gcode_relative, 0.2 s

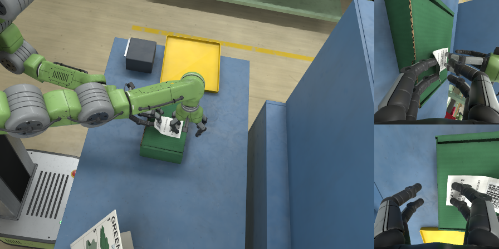R 641 112 915, 9 0 -100, -99 6 -9, 59, tips 18 -37 146, 18 38 146, -18 37 146, -18 -37 146. L 514 122 925, 82 0 -57, 57 -2 82, 21, tips 19 30 146, 18 -7 147, -18 -3 146, -18 32 144. Base. Camera 555 -567 2064, 6 52 -85, 99 11 13

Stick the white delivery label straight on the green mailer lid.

T1 G91 G1 X-1.5 Y0.2 Z-3.7 A0.0 B0.0 C0.0 S55.6
T1 M100 (index) 0.0 -1.0 0.0
T2 G91 G1 X-0.9 Y-0.4 Z0.6 A0.6 B4.4 C0.0 S21.3
